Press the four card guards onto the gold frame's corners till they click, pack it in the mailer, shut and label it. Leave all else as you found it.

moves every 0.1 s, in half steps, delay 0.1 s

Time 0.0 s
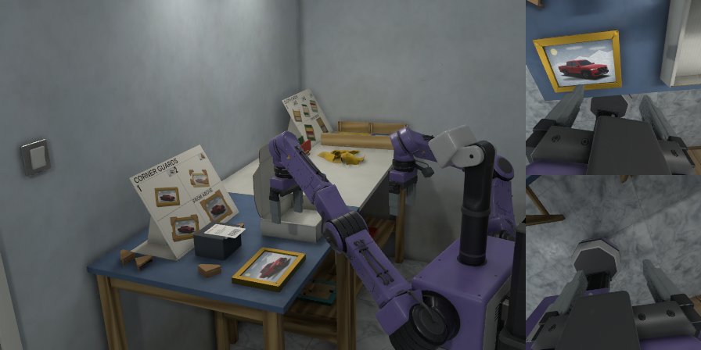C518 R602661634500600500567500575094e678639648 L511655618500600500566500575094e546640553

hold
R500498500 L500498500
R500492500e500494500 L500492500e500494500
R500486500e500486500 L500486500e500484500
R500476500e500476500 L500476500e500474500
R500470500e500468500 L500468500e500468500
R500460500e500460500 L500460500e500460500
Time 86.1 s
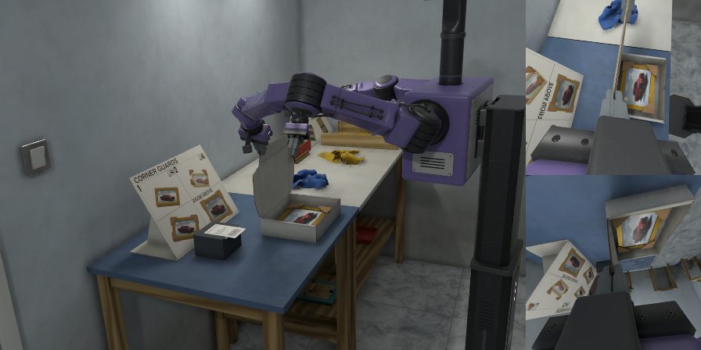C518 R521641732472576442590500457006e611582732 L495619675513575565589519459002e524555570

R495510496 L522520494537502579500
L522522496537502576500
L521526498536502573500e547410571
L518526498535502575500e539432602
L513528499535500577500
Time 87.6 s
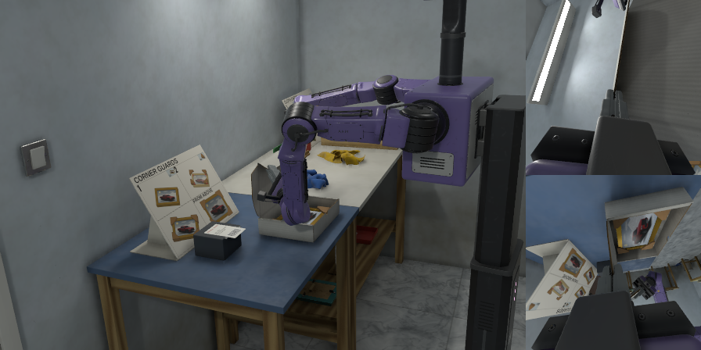C518 R521641732472577442590501457006e611582732 L500632672470457585450583524002e522577590

hold
L505496506492500487500
L511486505477500454500
L512478504464500427500
L514472505459502416500
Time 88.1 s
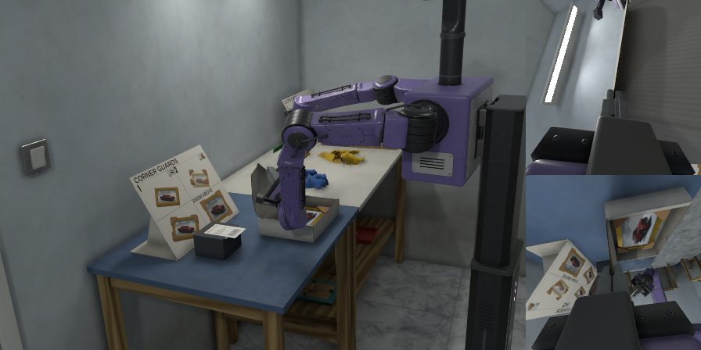C518 R521641732472576442590500457006e611582732 L500633672468458585451584523002e522582591

L511470505456502411500e530334472
L508470506456502411500e546338464
L505472504458502415500
L502476504463502424528
L502482504474502447500
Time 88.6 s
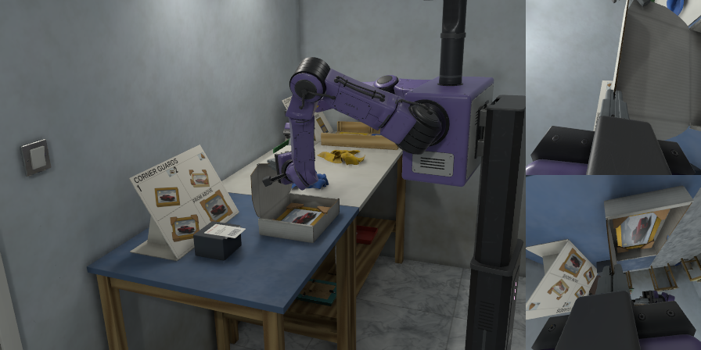C518 R521641733472576442590501457006e611582732 L501627672458512590514599493003e528549585

hold
L497498500495500489500
L497500498
L506492477500500497500
L515484449496502492500
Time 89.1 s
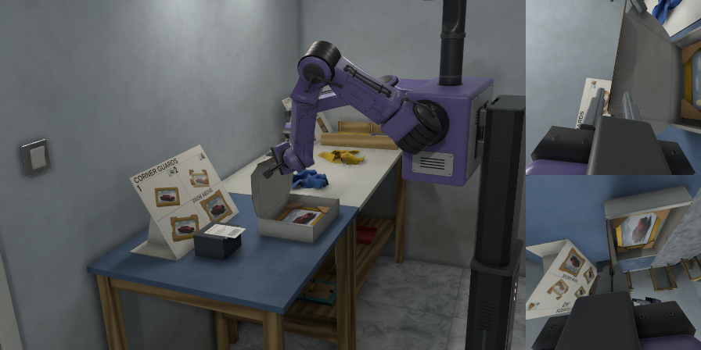C518 R521641732472576442590501457006e611582732 L502625672462527588532594485030e534539582

L503490441487502471500
L482506450475502445500e506490403
L465520467470500436503e485526391
L464524479471500442500e463574377
L468522489475500452500
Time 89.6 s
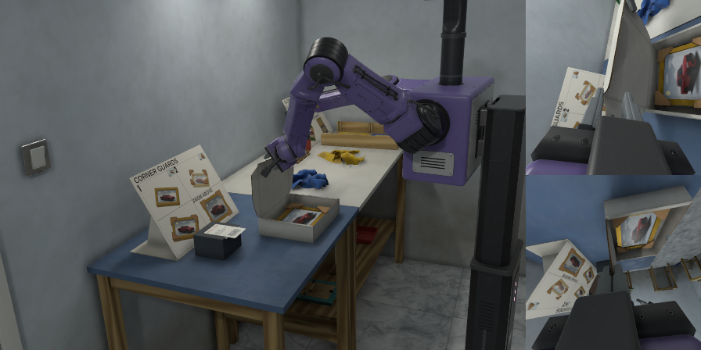C518 R521641732472576442590501457006e611582732 L501625663474548584557578473033e535536566

L463518486478498459500
L460514481480496463500
L453518476474498454500
L452524478466500434500
L451526482461502420505
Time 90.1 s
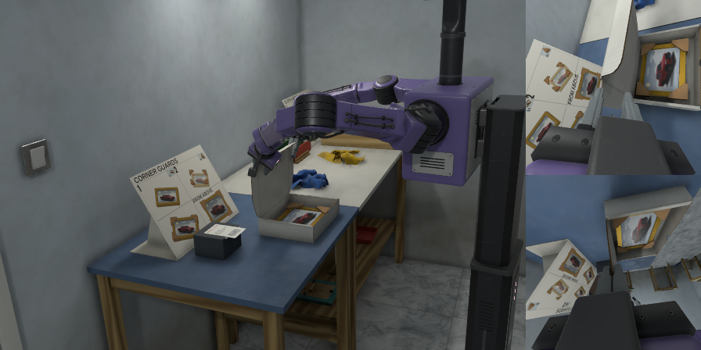C518 R521641732472576442590501457006e611582732 L492629659492567574579549464033e527563545

L455522484464502420500
L467514491473502438500
L482506494484502464500
L492502497
hold
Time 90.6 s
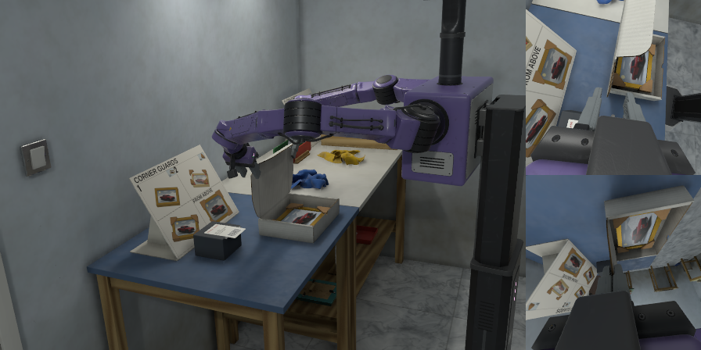C518 R520641732472576442590500457006e611582731 L485632656527577558591500458038e521568561

hold
L499502502
hold
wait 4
L496502502
hold
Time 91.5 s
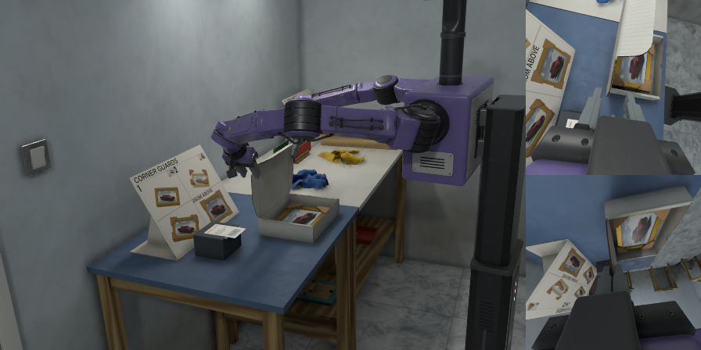C518 R521641732472576442590501457006e611582731 L485632656527577558590500457038e521569562

hold
hold
L497516510502502501500
L496532522502502504500
L501542530
L503540530
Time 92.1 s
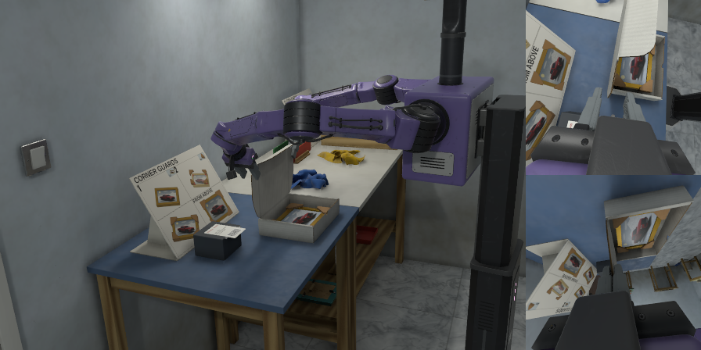C518 R521641732472576442590501457006e611582731 L485635658527577558590501457038e521570564

L510538527
L510532524
L507524517
hold
hold
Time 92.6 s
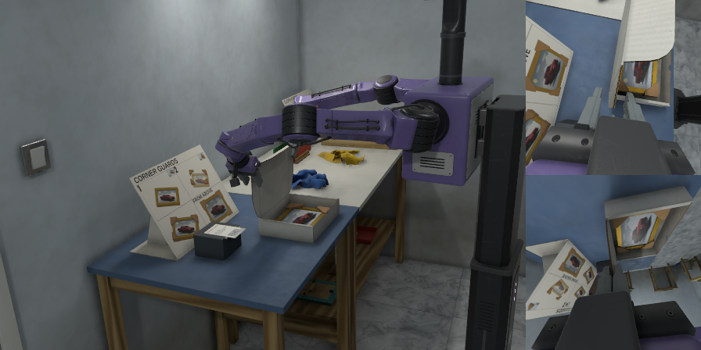C518 R521641732472576442590501457006e611582731 L486642663527577558590502456038e520573568

L498502499500502500462
hold
hold
L499500502
hold
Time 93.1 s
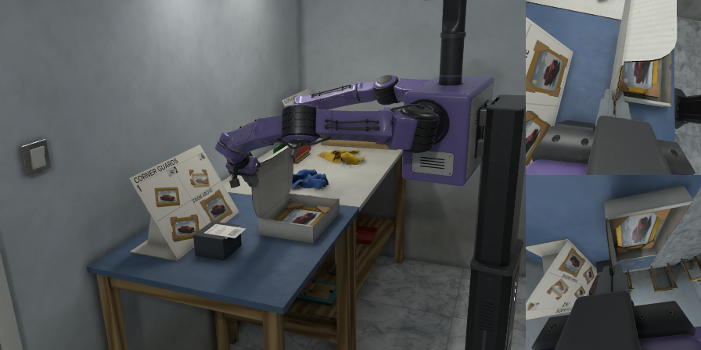C518 R521641732472576442590501457006e611582731 L486643663527577558590502456006e520573569

hold
Le502494501
Le504472515
Le506458526
Le509448536
Le512446541
L499502502e514448545
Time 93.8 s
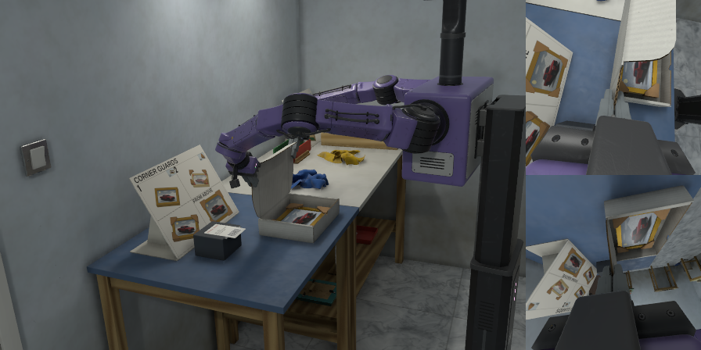C518 R521641732472576442590501457006e611582731 L486643663528576559590502456006e521568572

Le518450550
Le520454554
Le522458558
Le524462559
Le526468563
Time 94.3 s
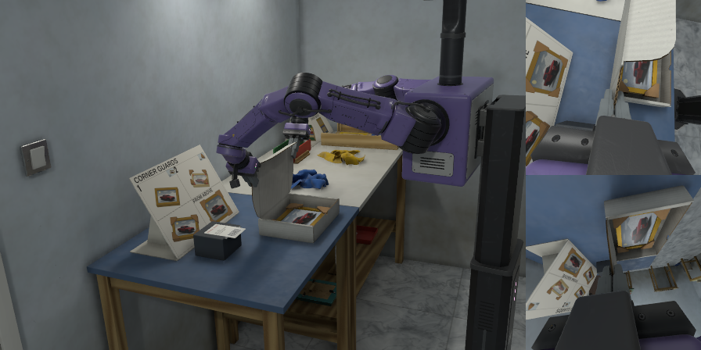C518 R521641732472576442590501457006e611582731 L487642663527576559590502456006e524558582

Le529472565
R501508498500502497500 L499502502497496500500e530476561
R504508495500520497500 L503502502500476500500e530462534
R509508491498544499500 L510502500500452500500
R515508486500564500500e602446561 L516502499500432500500
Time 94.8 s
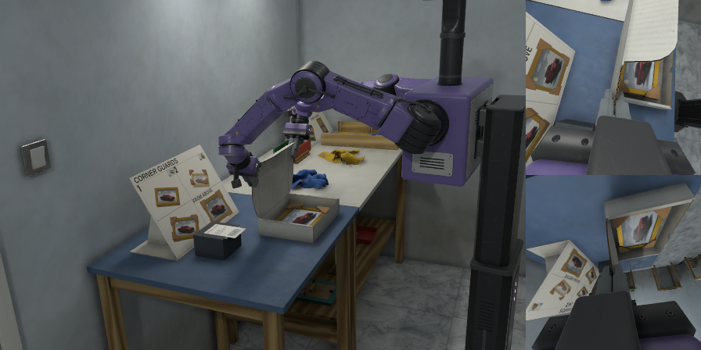C518 R521641732469577444587500452006e612581733 L486642663523576561593502463006e529551594

R518508481499572502500 L520502500500422500500
R515508479499574502500 L519502504501418498500
R509508477497574500500 L518502506501418498500
R506508475496568499500 L520504507501426498500
R504508474497562500500 L523506506500434497500e449550382
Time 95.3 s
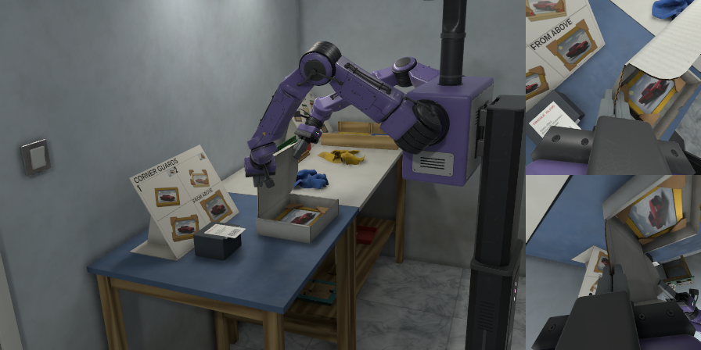C518 R524642730444576467550500414006e631568742 L490643663485575564598502520006e535539588

R501508471498560499500 L523504506500436497500
R499510470498564499500 L518502506501432498500
R497508473498570499500 L513502509505426504500
R499508477499572502500e401394347 L516502512510422507500
R504510478499572504500e408428347 L525504513513422512500
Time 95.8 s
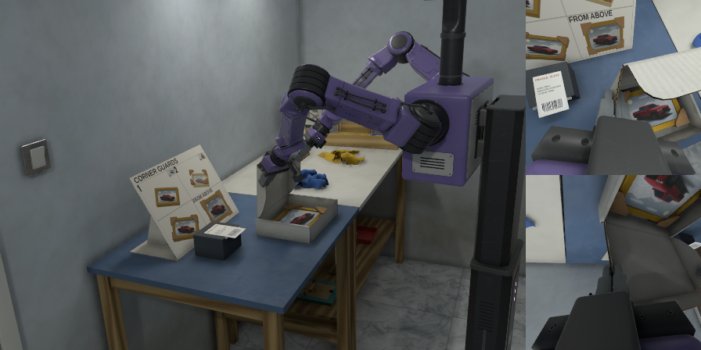C518 R525642724433574497503499400006e623544728 L494643663455575548575502567006e526551570

R508512479502572511500e426462370 L536508509520424517500
R516514477505570521500e441486398 L545516503526434526500
R524520473508564530500e450508432 L552524493530452537500
R534524470510552537500e456530468 L557532487532470545500
R541528470514536545500e453550486 L557542482531486549500
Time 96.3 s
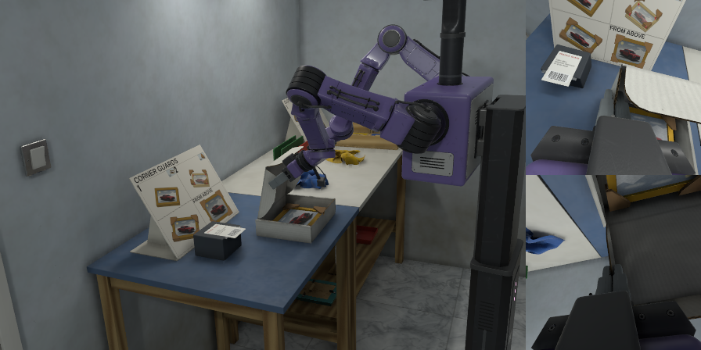C518 R528644719431564533455497411006e608535702 L502645663423557529534498594006e527554588

R547532472519520548500e450570498 L556548481530498551500
R546536474523508551500e442590498 L548554481526506553500
R545540476524500549500e438606490 L543558482523510551500e572594633
R542544479528496547500e436622479 L538556485518510550500e574610610
R539548484529494545500e443632466 L533550489515510541500e559606579
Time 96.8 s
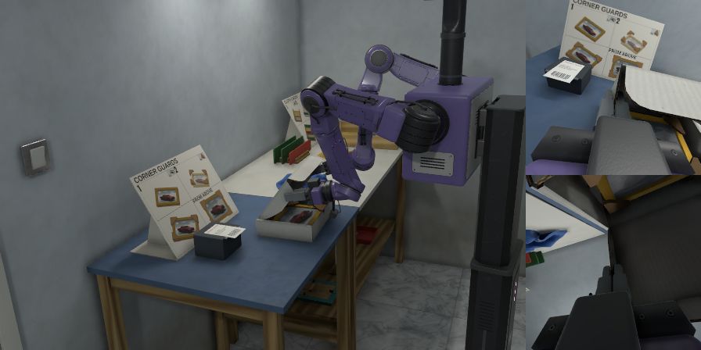C518 R538652714418530548447491415006e597551700 L513655658408516536536494593006e538565618

R533546485530492541500e453634459 L521532495510506524500e537572541
R528540485523492534500e467612457 L511516498506504509516
R517524490515496521500e482572467 L504506501
Re493534485
R501502498
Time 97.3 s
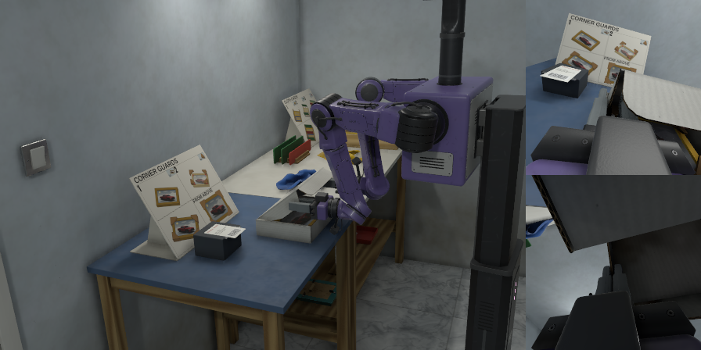C518 R544660711411500546454493412006e588576693 L516660657408500540540495591022e545579628

L512502494497502493500
L540500479491506481500e480478480
R500500500500500500500 L554500460484512464500
L538496444478516442500
R498500499 L508494437475518425500
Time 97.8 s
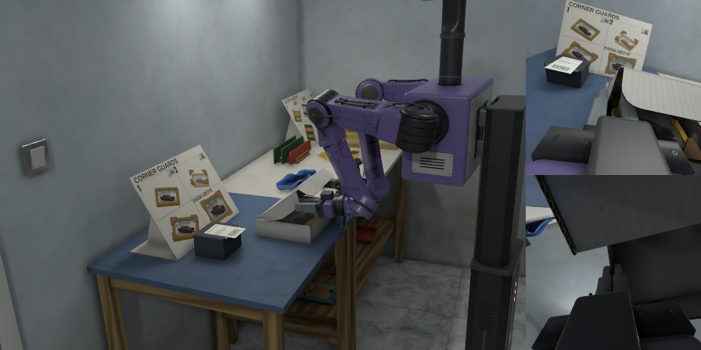C518 R544660711412500547454493412006e587577692 L522660653411515543543495590022e542575625

L483490441475518418500
L473486448476518416503
L467478471479516420500e477418254
L465470497481516427500e512426319
L463464517483516431512e542410417
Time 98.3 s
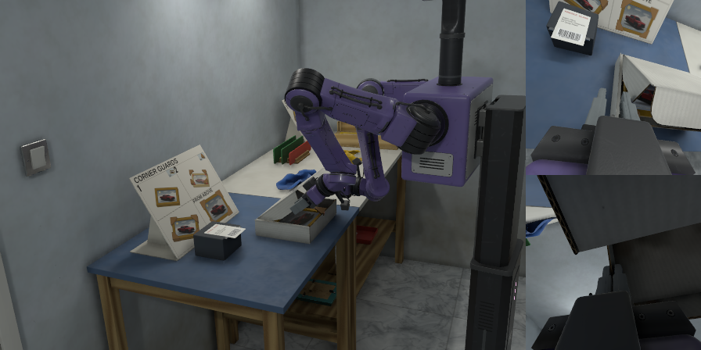C518 R544660711412500547454493412006e587577692 L518657642441568544548484587025e525554578

L466464527486514441500e563392508
L469468529487510449500e581386586
L470474528489506457500e604394649
L470474528490506463500e625420689
L469472532493506465514e619460684
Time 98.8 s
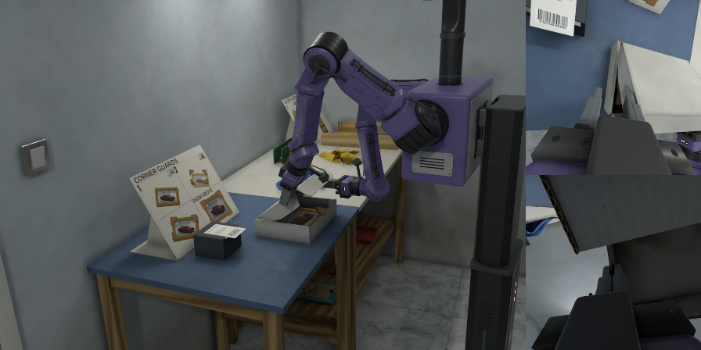C518 R544660711411500547454493412006e587577692 L511651646478589540547474585037e538533579

L476490544490506466500
L481514560489508465511
L487538577490508466500
L489548583491508469510
L491556580492506474500
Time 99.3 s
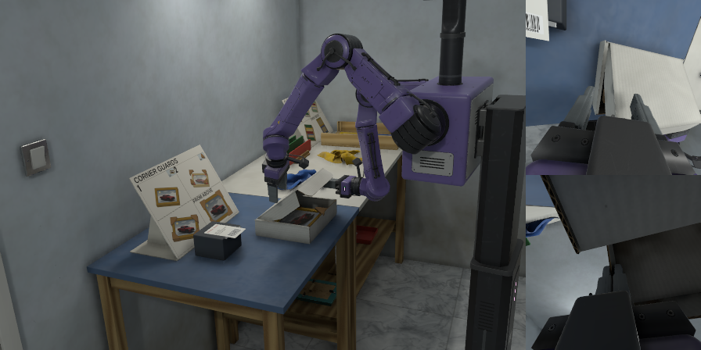C518 R544660711411500547454493412006e587577692 L505652658503594535543468584072e552535612

L495560573492504480508e463590537
L497558549495502486500
R499500502500500500516 L498552526
L499536509501500498500
R502500501
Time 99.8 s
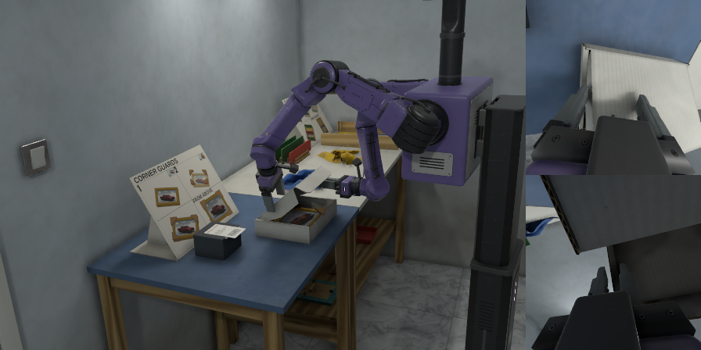C518 R544660711411500546454494412022e587577692 L504664670515594530541466585080e545552620

R524498490499500492500e506486519
R550496479497498480500e514468539
R571496460488498462500e528444567
R581502440480496446487e540426578
R569506414474496440500
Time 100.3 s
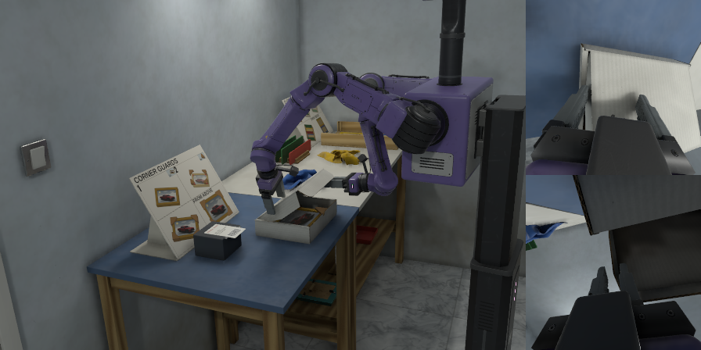C518 R552660707412514546453497412022e589573698 L504665670516594531541465584080e544554620

R550510396472494440478
R518510387476496451500
R490510384480496463500
R474512382485498472500
R467510385488498476500e484520481
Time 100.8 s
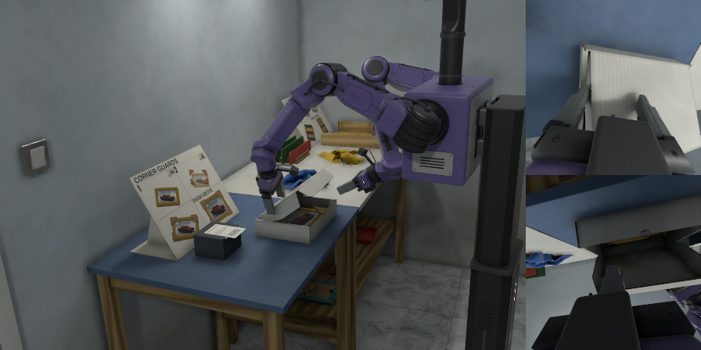C518 R559662685424553538455500411000e596562710 L504665670515594531541466584080e544554620

R467510385488498476500e479524470
R467508385488498476500
R471508397490498480500
R476506414490498483500
R484504444
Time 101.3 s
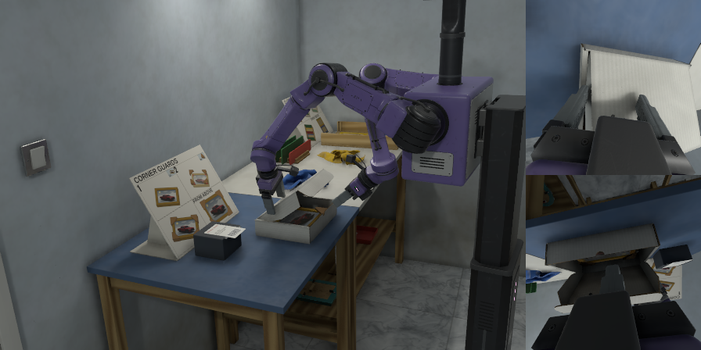C518 R553664661434568533455500411000e592568704 L504665670515594531541465584080e544554620

hold
hold
hold
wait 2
R496506502 L504510498
R492510504501502498500 L510520497
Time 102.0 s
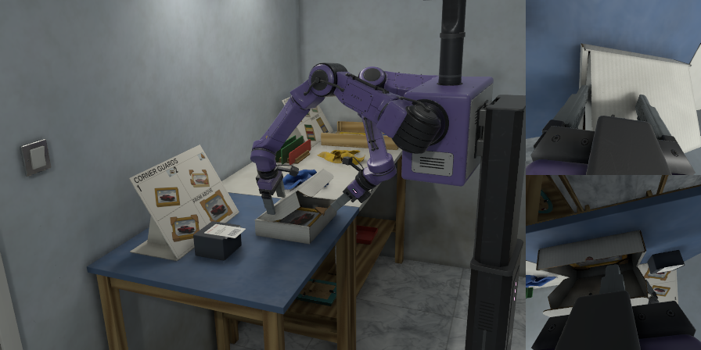C518 R551665655436570531456500410000e591570701 L504665670515594531541465584080e544554620

R489514505 L512530497500502500500
R486514505 L511534498
R488514503500502500500 L510534500500502500500
R486514505 L509534501
R480516510 L506528502503502500500
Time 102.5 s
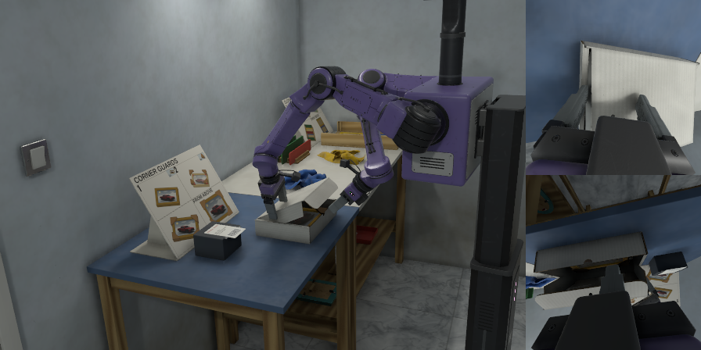C518 R549667656437571532455501411000e590573701 L506670670516594531542465584081e543557620

R471518516 L503524502
R466516520 L502518501504500498500
R466514520
R467512518
R467512518
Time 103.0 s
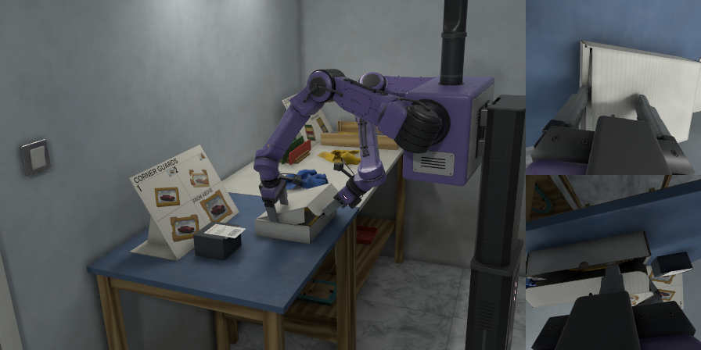C518 R544670659437570533454500411000e590576702 L506672670516594532543465583080e542558620

R467510518
R467510518
R476508512
R484506508
hold
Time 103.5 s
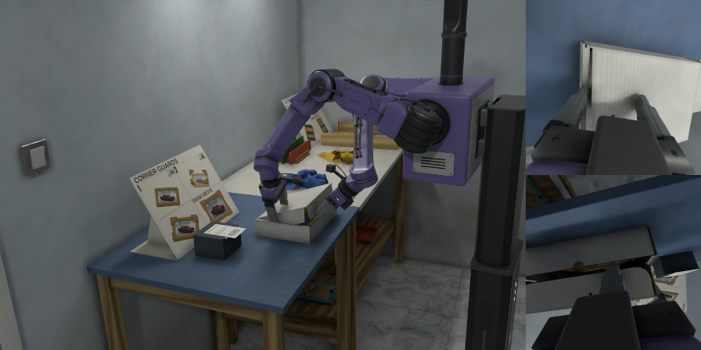C518 R538672662437570533454500411000e591578704 L506672670516594532543465583080e542558620

hold
hold
hold
Le477510481
L503518502e464508464
Le453510449
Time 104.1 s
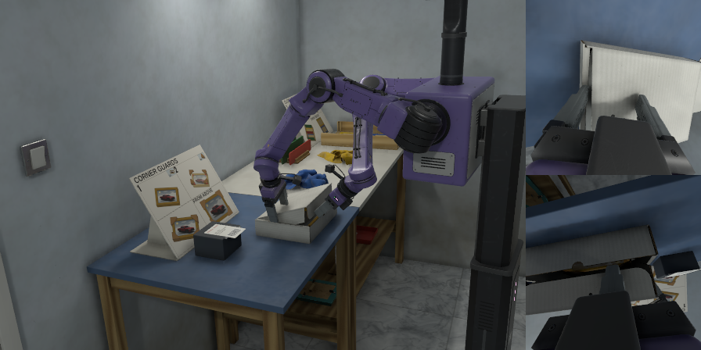C518 R538672662437570533454500411000e591578704 L506672670516594531543465583080e542558619

Le453514446
Le451520445
Le454524447
Le455528446
Le457532444
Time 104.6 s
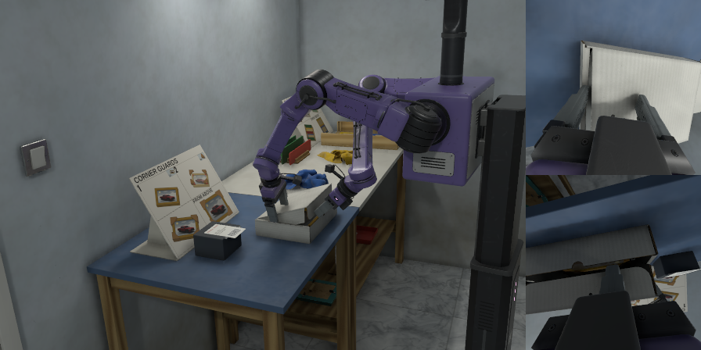C518 R538672662437570533454500411000e591578704 L506672670515594531543465583080e534559610

Le459534444
Le462536443
R494504501 L503518502502500497500e472534460
R494508498 L500522503498500499500e486526485
R492510497 L499524502490498503500e502514514
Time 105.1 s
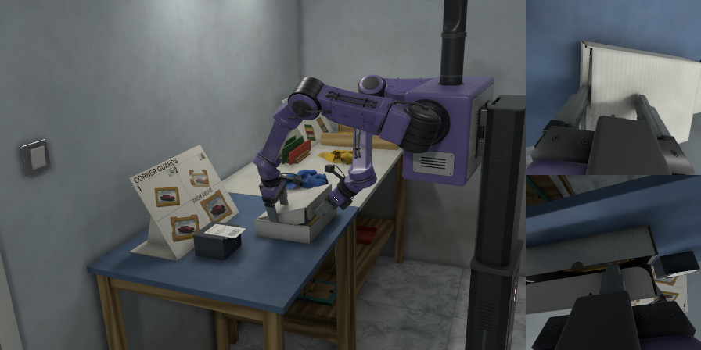C518 R538673662437570533454500411000e591578704 L506672670515594531543466584080e527563600

R494510495 L498526499483498507500e516504536
R495510496 L497526498481498509500e521500542
R497508498 L497526498481500509500
R506498495 L497524498483500510500
R522484486500498500500 L498524499480500510500
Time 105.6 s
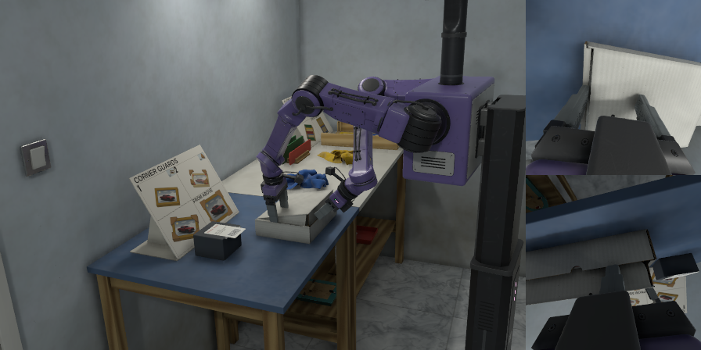C518 R538674661437571533454500411000e591579703 L506674670509598519544479587079e530563606

R534470480 L498524499480500510500
R542462476e498462489 L498524499479500509500
R543458474 L500522497480502510500
R542458476 L498522496480502510500
R533468482 L498520496486502509500e515516523
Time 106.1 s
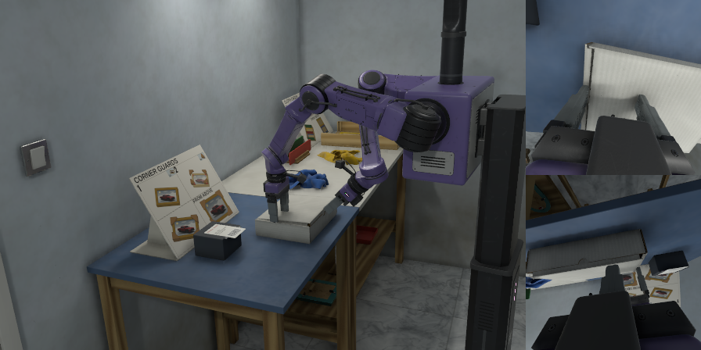C518 R547667656436570532455500411000e590573701 L506676670502600503544496589079e537563616

R517482490 Le507512510
L498502499
L498484499502500497500
L498460499
R500500500 L498436499
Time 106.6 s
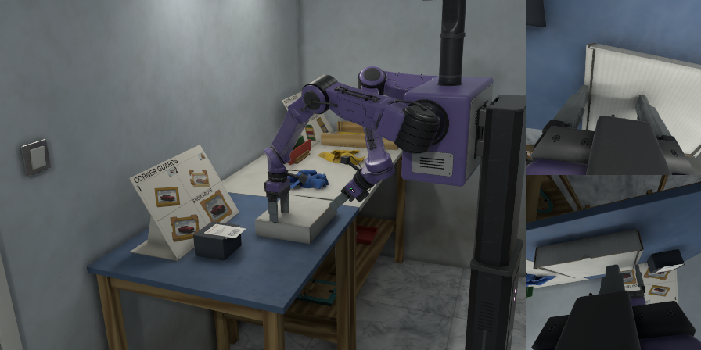C518 R550664654437571532455500411000e591570701 L506676670499600499545501590080e539564619

L504438498
hold
L503486500
hold
hold
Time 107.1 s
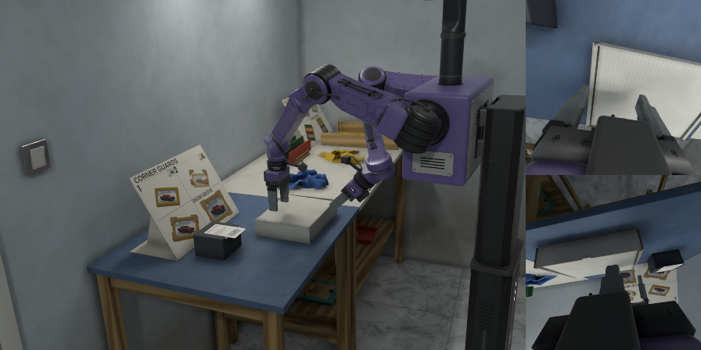C518 R550663654437570532455500411000e591570701 L506666670500600500545500590080e540556616

hold
hold
hold
R501500498 L503500500
hold
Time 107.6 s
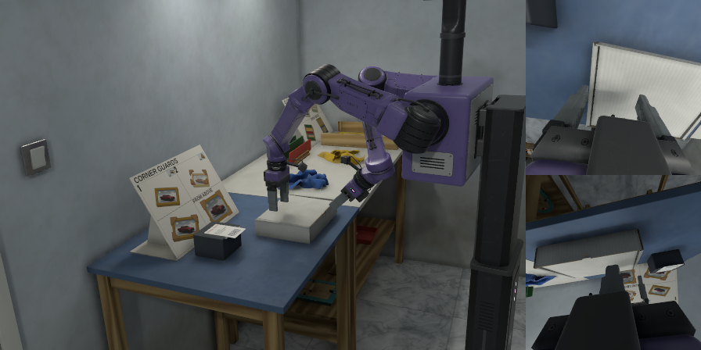C518 R550663654437571532455500411000e591570701 L506666670500600500545500589080e540556616

hold
hold
R515494531495504494500 L491498481518480506500
R529490563491506489510 L481498462536460511493
R546482600487510481500 L469496441550440516500
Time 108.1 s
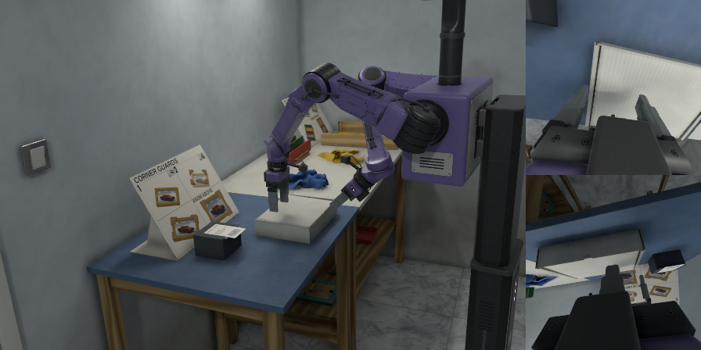C518 R551663657438572532454500411000e591570702 L506666668498600505540497592080e540555615

R558480621483512476525e594464627 L468494435556432518486
R564476633482514474500e621462637 L463492431558430519500
R567476637480514473516e642466627 L463492431559428521492
R568476638481514472500 L460490429560428519500
R565476638481514472515 L459490426560428519492
